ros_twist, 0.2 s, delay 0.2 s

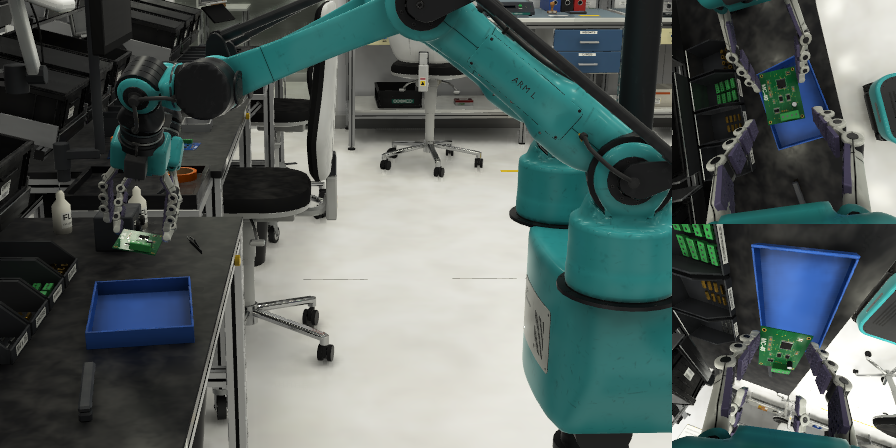R 747 -155 153, 16 42 -89, -99 0 -17, 69. L 740 -73 197, 16 -43 -89, -98 0 -17, 81. Camera 450 1468 643, -2 -96 -29, -100 2 0

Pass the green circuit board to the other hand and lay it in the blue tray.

right_twist: {linear: {x: 0.000, y: 0.000, z: 0.000}, angular: {x: 0.00, y: 0.00, z: 0.00}}
right_gripper: {position: 0.055}
left_twist: {linear: {x: 0.013, y: -0.035, z: -0.069}, angular: {x: 0.00, y: 0.00, z: 0.00}}
left_gripper: {position: 0.081}
